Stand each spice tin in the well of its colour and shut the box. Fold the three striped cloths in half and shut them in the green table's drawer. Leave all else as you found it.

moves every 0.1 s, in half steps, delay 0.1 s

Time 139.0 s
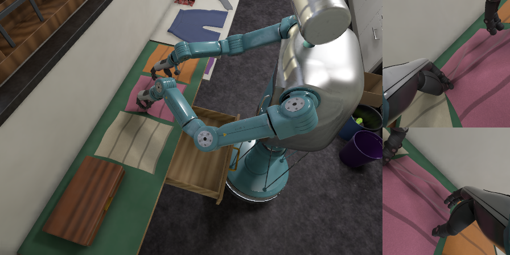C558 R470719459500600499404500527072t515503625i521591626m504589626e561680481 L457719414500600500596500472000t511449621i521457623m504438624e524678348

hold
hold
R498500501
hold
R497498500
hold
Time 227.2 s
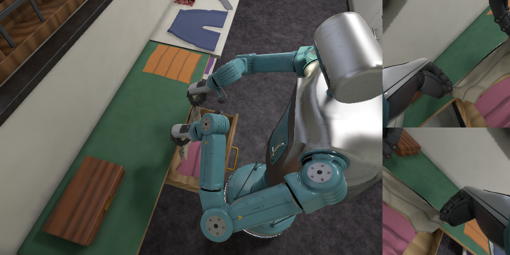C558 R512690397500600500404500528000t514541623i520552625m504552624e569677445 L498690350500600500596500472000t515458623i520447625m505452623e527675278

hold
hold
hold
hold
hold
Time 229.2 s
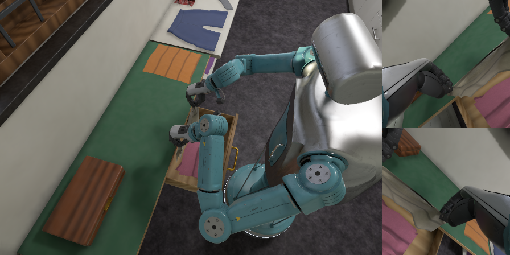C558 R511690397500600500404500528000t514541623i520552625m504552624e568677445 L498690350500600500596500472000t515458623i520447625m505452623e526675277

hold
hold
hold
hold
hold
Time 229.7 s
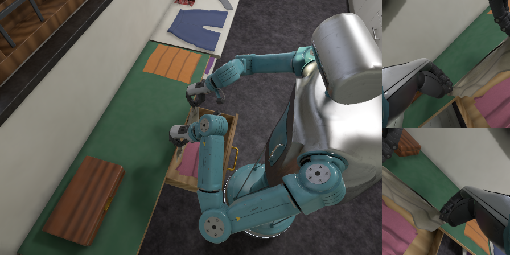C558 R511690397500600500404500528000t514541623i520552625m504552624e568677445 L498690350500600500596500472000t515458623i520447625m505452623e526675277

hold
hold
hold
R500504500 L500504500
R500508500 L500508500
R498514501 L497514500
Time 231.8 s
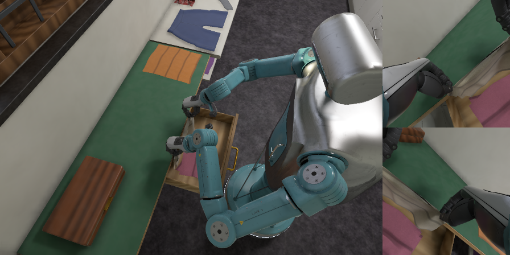C558 R507713398500600500404500528000t514541623i520552625m504552624e576686446 L493713351500600500596500472000t515458623i520447625m505452623e533684275

R504528499501500502500e508506504 L506528498
R515524496501500504500 L515524496501500502500
R521522494 L521522494501500504500
R525520493501500502500 L524520492e512506483
R525520493501500502500 L525520493501500502500
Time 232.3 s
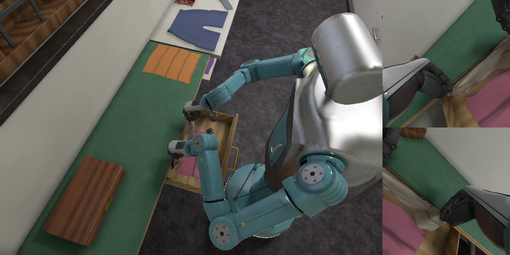C558 R509720397498600500404498528000t514541623i520552625m504552624e579689446 L495720350499600500596501472000t515458623i520447625m505452623e536687273

R524520492500500503500 L525520493501500502500
R525520493500500503500 L524520492500500503500
R527518492502500503500 L524518492501500504500
R525520493 L525520493
R525520493501500502500 L527520492501500502500
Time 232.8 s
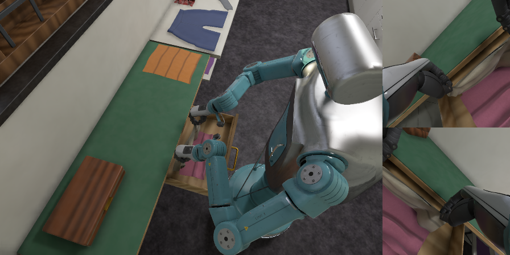C558 R517726395495600501404495528000t514541623i520552625m504552624e585693447 L503726348496600501596505472000t515458623i520447625m505452623e541690268

R525520493500500503500 L524520492
R524518492 L524520492500500503500
R524520492501500502500 L525520493501500504500
R522522493502500503500 L524520495
R524524495 L522522493501500502500
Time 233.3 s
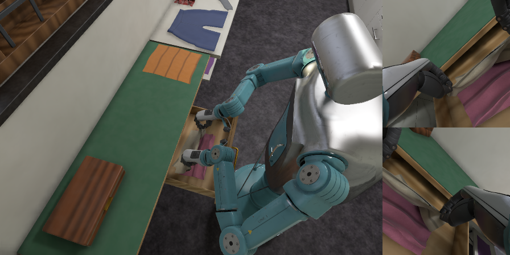C558 R522731393494600502404494528000t514541623i520552625m504552624e589696447 L509731346493600502596507472000t515458623i520447625m505452623e545692266

R524522495500500503500e515506504 L522524493
R522522493500500503500 L522524493500500503500
R521524494502500503500 L521524494501500504500
R521524494 L521522494
R522524493501500502500 L522524493501500502500
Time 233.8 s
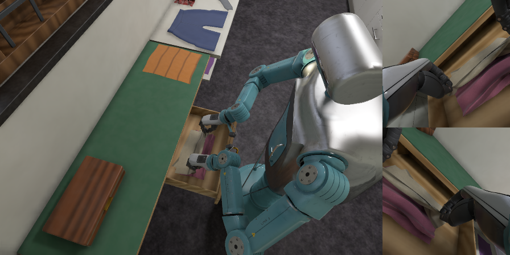C558 R529738392491600503404490528000t514541623i520552625m504552624e595699447 L515738344491600503596510472000t515458623i520447625m505452623e551695263

R521522494500500503500 L522524493500500503500e513502490
R522522493500500503500 L522522493501500504500
R521522494 L521520494
R519520496501500502500 L519520496
R515516496 L514516495
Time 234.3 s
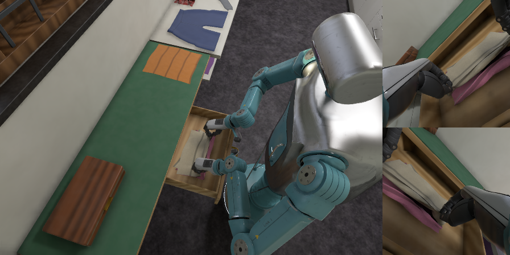C558 R535744390489599503405488528000t514541623i520552625m504552624e599701446 L521743343488599503595512473000t515458623i520447625m505452623e555696260

R512512496 L512512496
R509508498 L508508497
R504504499 L504506499
hold
L502500499
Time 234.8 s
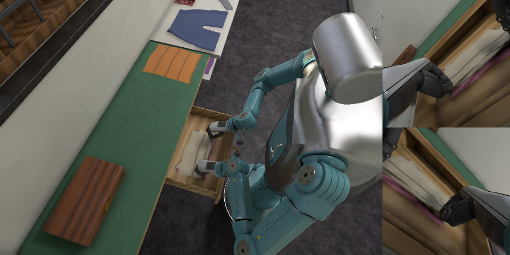C558 R537746389488599503405488528000t514541623i520552625m504552624e601702446 L523746342488599503595512473000t515458623i520447625m505452623e556697260

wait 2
R500500500t503514495
Rt502507497i500495498m500502500 Lt502494498i501505498m499496501
Rt501494500i501508500m500511501 Lt501508501i501493500m499487502
Rt501484501i501517500m500515501 Lt500517501i501484500m500483502
Rt501482502i500518500m500514501 Lt500519502i500483501m500485501
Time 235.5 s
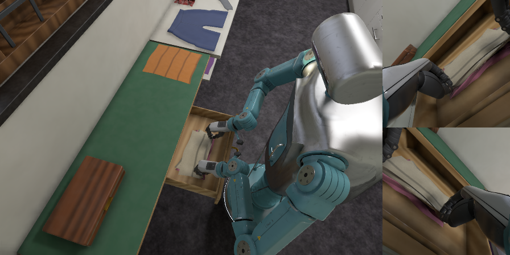C558 R537746389488599503405488528004t515538623i521556625m504559624e601702446 L523746342488599503595512473002t515461623i521444625m504444624e556697260

Rt500488502i500511501 Lt500512501i500489500m500489500
Rt500495500 Lm500494500
Rt500499500
Ri500499500
hold
hold
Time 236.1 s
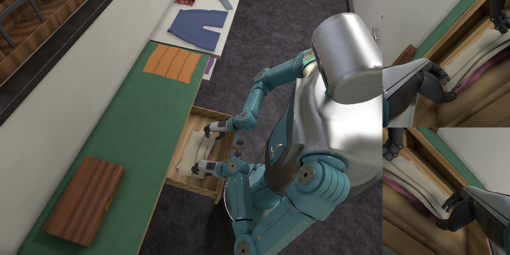C558 R537746389488599503405488528031t515523624i521570626m504569625e601702446 L523746342488599503595512473031t515477624i521430625m504430625e556697260

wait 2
L500498500
R500498500
L498498501
R498496501 L498496501
R496492501499500498500 L496492501499500498500
R494488502499500496500 L496488501499500496500
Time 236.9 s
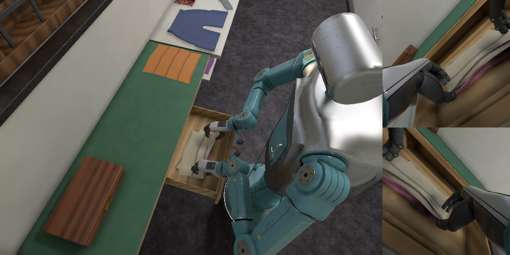C558 R537745389488599503405488528031t515523625i521570626m504569625e601702446 L523745342489599503595512473031t515477624i521430625m504430625e556696260

R494484502499500496500 L494484502499500496500
R494480502499500496500 L492478503499502496500
R494476502499500496500e484490505 L492476503499500496500
R493478500499500496500 L493478500498500497500
R496486501
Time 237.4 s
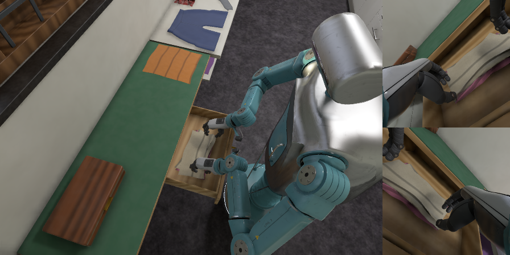C558 R535740390493600502404492528031t515523625i521570626m504570625e597700447 L521739342493600502596508472031t515477624i521430625m504430625e553695261

L500496500
hold
hold
R500504500t500503500i500496500m500498500
R499506498499500498500i500497499m500499500
R498510497t500508498i500494498m500498499
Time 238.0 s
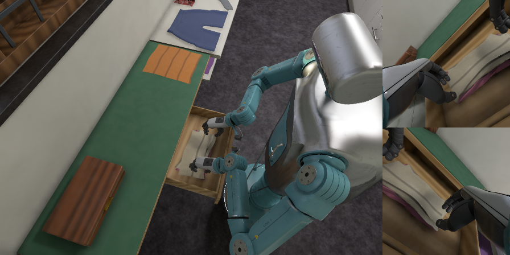C558 R535739390493600502404493528030t515524624i521569626m504569625e597700447 L521739342493600502596507472031t515477624i521430625m504430625e553695261

R496514495498500497500t500504500i500498500m500496500
R496518495499502496500t500505499i500497500m500499500
R498520497499502496500t501510497i500493498m500497499
R499522498t500499500i501500500m500500501
R499524498t500503500i500498500m500498500
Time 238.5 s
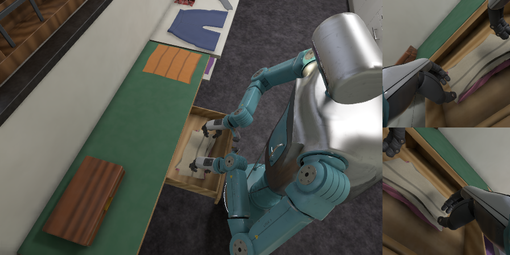C558 R534744389497600501404496529013t516535622i521560624m504565624e597701445 L521739342493600502596507472031t515477624i521430625m504430625e553695261

R499522498t499494502i500504502m500500501
R500516500
R500512500
R500508500i500501500
hold
